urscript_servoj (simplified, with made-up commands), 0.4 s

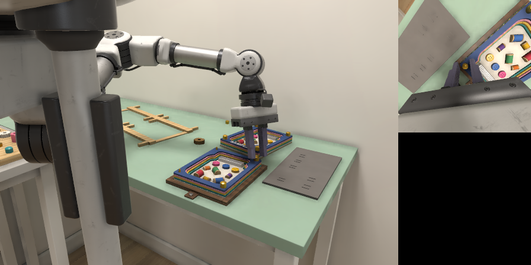R joints -14 108 88 111 61 75 47, 532 -347 51, -21 -17 -96, -63 77 0, 25. Torso joints 542. Base. Camera -205 -377 371, 91 23 -35, 25 -97 1
servoj([-0.2522, 1.8895, 1.5421, 1.9309, 1.0658, 1.3003, 0.8200])
rq_move(197)
set_torso([0.542])
set_base([0.000, 0.000, 0.0000])

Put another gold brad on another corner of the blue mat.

servoj([-0.3692, 1.9158, 1.5454, 1.8904, 1.0596, 1.2364, 0.6272])
